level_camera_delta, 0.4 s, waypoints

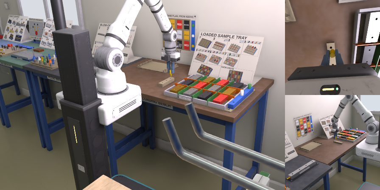R 143 602 1748, 1 100 0, 77 0 -63, 17. Base. Camera 673, -2 40 92, 100 6 0

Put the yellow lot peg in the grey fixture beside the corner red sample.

R547463431500500500483
